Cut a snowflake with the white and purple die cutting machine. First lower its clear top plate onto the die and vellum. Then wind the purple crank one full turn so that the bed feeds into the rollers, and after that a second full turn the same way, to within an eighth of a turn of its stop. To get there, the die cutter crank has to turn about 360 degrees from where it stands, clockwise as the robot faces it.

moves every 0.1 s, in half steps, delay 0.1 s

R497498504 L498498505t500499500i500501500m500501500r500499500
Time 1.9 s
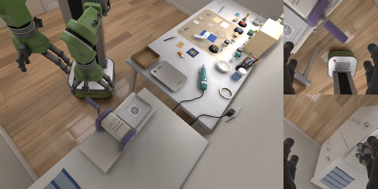C559 R430614342500600500600500504126t518426647i518574647m482574647r482426647e398567411 L471633332500600500400500496126t518574647i518426647m482426647r482574647e468587408

R502494504496496500500t500506500i500494500m500494500r500506500 L507488508496496497500t500494500i500506500m500506500r500494500
R505488502488490500500t500512500i500489500m500489500r500511500 L522474511493492495500t500488500i500512500m500512500r500488500
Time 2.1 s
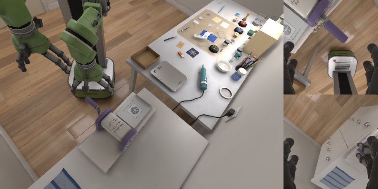C559 R431614341500600499600500505126t518428647i518572647m482572647r482428647e398567411 L472632332500600499400500495126t518572647i518428647m482428647r482572647e468588408

R513482502482482501500t500511500i500489500m500489500r500511500 L539458517489486492500t500489500i500511500m500511500r500488500
R517478502477476499500t500509499i500490499m500490499r500510499 L551446522485482490500t500491500i500511500m500511500r500489500
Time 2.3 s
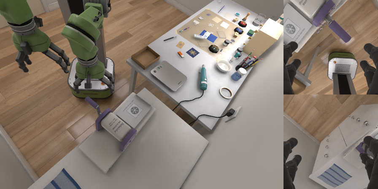C559 R431613341500600494600500509114t518435647i518565647m482565647r482435647e398568412 L474629333502600497400502492113t518565647i518435647m482435647r482565647e469589409

R519476501474474498500t500506500i500489500m500489500r500511500 L556442524482480487500t500494500i500511500m500511500r500489500
R519476501475474500500t500505500i500489500m500489500r500511500 L556442524482480487500t500495500i500511500m500511500r500489500
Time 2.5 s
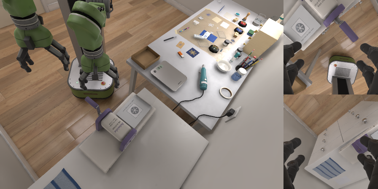C559 R434610341502598483598501521100t518441647i518557647m482557647r482443647e399572417 L482622335508599488402506482099t518558647i518443647m482443647r482557647e471592413

R518476499475474500500t500505500i500488500m500488500r500512500 L555442522483480486500t500495500i500511500m500511500r500489500
R517476498474474498500t500507500i500489500m500489500r500511500 L557442521483478486500t500493500i500511500m500511500r500489500
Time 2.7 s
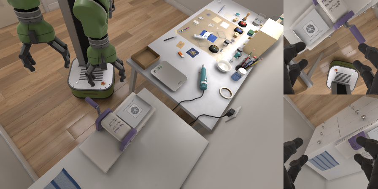C559 R437607340504596474595504530090t518444647i518550647m482550647r482450647e399575420 L489615337514597482404509474089t518555647i518450647m482450647r482550647e473593415

R517476498472474499500t500508500i500489500m500489500r500511500 L554442520483480486500t500492500i500511500m500511500r500489500
R517476498473474501500t500508500i500488500m500488500r500512500 L554442520483480486500t500492500i500511500m500512500r500488500
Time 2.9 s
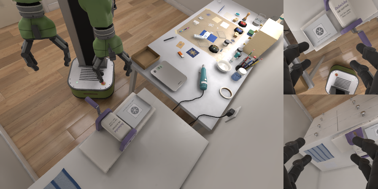C559 R438605339507594467593506537081t518448647i518545647m482545647r482455647e399577421 L494611339519596478406511468081t518552647i518455647m482455647r482545647e473594416

R518476499475474500500t500509500i500488500m500488500r500512500 L555442522484478488500t500491500i500510500m500510500r500490500
R518476499474474498500t500509500i500488500m500488500r500512500 L555444522484478488500t500491500i500505500m500505500r500495500
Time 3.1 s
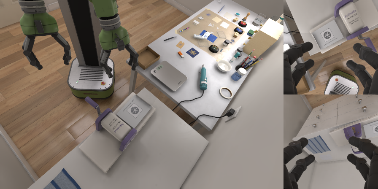C559 R441602339511590457587512547066t518455647i518536647m482536647r482464647e399581425 L502603341526593473410513458066t518545647i518463647m482463647r482536647e476593417

R518478499474474498500t500509500i500488500m500488500r500512500 L555442522482480487500t500491500i500504500m500504500r500497500
R517478498474474498500t500511500i500495500m500495500r500505500 L553442521482480487500t500498500m500502500
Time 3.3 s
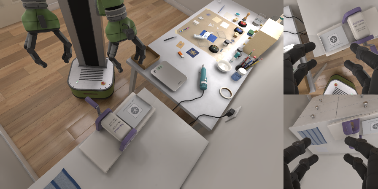C559 R444599338516585450582516554053t518461647i518529647m482529647r482471647e398584427 L508597343533589469414514450058t518539647i518465647m482465647r482535647e477593418

R517478498472474499500t500512500i500494500m500494500r500506500 L554442520483480486500t500492499i500515497m500515497r500485497
R517478498472474499500t500512500 L554442520483480486500t500497500i500501500m500501500r500499500
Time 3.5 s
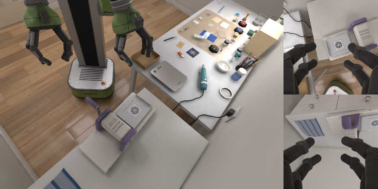C559 R446598337521581445578520559045t518466647i518527647m482527647r482473647e398586428 L513592345538587467418514444056t518538647i518467647m482467647r482533647e478593419

R517476498474474498500t500503499i500492498m500492498r500508498 L554442520482478487500t500495499i500505499m500504499r500495499
R517476498474474498500t500512496i500479493m500479493r500521493 L554442520482478487500t500499500i500494501m500494501r500506501
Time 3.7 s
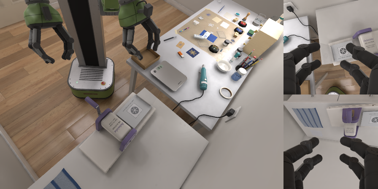C559 R448594337528573438571528565034t518474647i518523647m482523647r482477647e396590431 L521584347546581464425514435047t518534647i518471646m482471646r482529646e481592418

R517478498472474499500t500501500i500499500m500499500r500501500 L554442520483480486500
R516478496473474501500t500509499i500492498m500492498r500508498 L554444520483480486500
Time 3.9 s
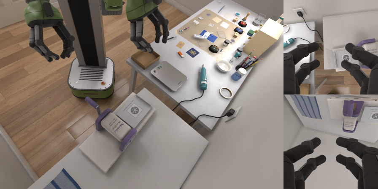C559 R451592336535567434564535569018t518479645i518513643m482513643r482487643e395593432 L528578349553577463431513429048t518533646i518469646m482469646r482531646e482591418

R514480497477478499500t500498502i500510503m500510503r500490503 L546450518484482488500m500498500
R511484499483482498500i500508502m500508502 L534462513488486491500
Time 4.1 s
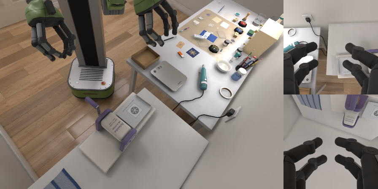C559 R452590335539562432559540570018t518480645i518514644m482514644r482486644e395594433 L533574350557573462435512425049t518533646i518468647m482468647r482532647e483590418

R504492500490490499500 L521476509492492493500
Rr500496501 L506488506496496497500
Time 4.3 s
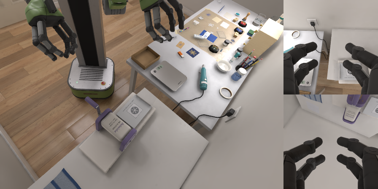C559 R454588335544558431555544571029t518477647i518522646m482522646r482479646e394595433 L537570351561569462439510421050t518533646i518468647m482467647r482532647e485590417

hold
R497498504
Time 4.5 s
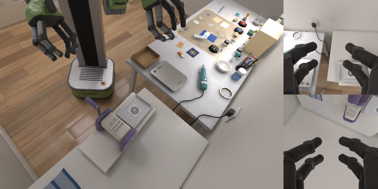C559 R454588335544558431555544571030t518477647i518523647m482523647r482477647e394595433 L537570352562569462440510421050t518533646i518467647m482467647r482532647e485590417

hold
hold
R496498502500498500500
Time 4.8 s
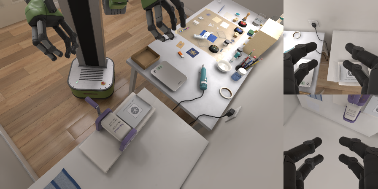C559 R454588335544558431555544571030t518477647i518523647m482523647r482477647e394595433 L537570352562569462440510421050t518533646i518467647m482467647r482532647e485590417

R496496505 L496496505
hold
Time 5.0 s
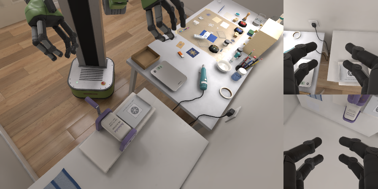C559 R454588335544558431554544572030t518477647i518523647m482523647r482477647e393595433 L537570352562569462440510421050t518533646i518467647m482467647r482532647e485590417

L496496505
hold
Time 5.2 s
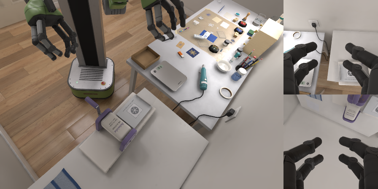C559 R454588335544558431554544572030t518477647i518523647m482523647r482477647e393595433 L537570352562569462440510421050t518533646i518467647m482467647r482532647e485590417

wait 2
R496504502 L496502502
R496512502e501512497 L496510502e499512498
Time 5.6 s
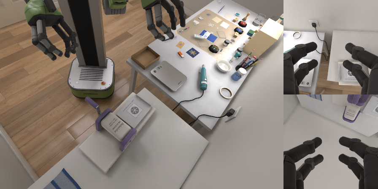C559 R454588335544558431554544572030t518477647i518523647m482523647r482477647e393596433 L537570352562569462440510421050t518533646i518467647m482467647r482532647e485590417

R497522504e501524497 L497520504e499524498
R497530504e501532497 L497528504e501532497
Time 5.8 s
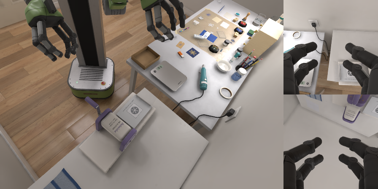C559 R454589335544558431554544572030t518477647i518523647m482523647r482477647e393597433 L536571352562569462440510421050t518533646i518467647m482467647r482532647e485591418

R498536501e502538499 L496536502e499538498
R498546501e500544500 L496546502e498546501
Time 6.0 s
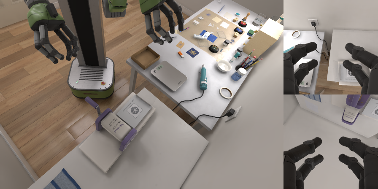C559 R454594335544558431554544572030t518477647i518523647m482523647r482477647e393602433 L536575352562569462440510421050t518533646i518467647m482467647r482532647e485597417

R497550504e498546501 L497550504e499550503
R497546504e500546500 L497546504e498548501
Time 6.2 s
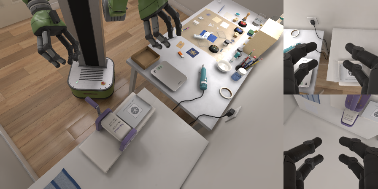C559 R454600335544558432554544572030t518477647i518523647m482523647r482477647e393608434 L536581352562569462440510421050t518533646i518467647m482467647r482532647e485602418

R497540504e501544497 L497540504e499544498
R496542502e501544497 L496542502e499544498
